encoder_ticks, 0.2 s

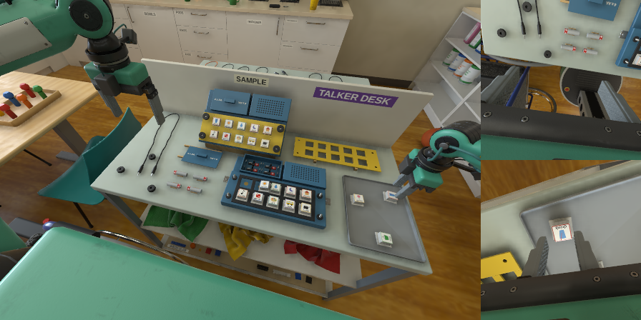R joints 89 62 -100 103 -93 80 -43, 566 -367 56, 0 0 -100, -99 10 1, 36. L joints 119 73 -99 121 107 -102 50, 445 363 278, 0 0 -100, 0 -100 0, 110. Torso joints 582. Base. Camera 129 20 569, 63 17 -76, 26 -97 0
3057,2750,915,3217,992,2955,1562,36,3403,2873,925,3424,3270,890,2612,110,582,0,0,2048

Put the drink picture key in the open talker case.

3044,2749,912,3215,983,2941,1564,36,3403,2873,925,3424,3270,890,2612,110,581,0,0,2048
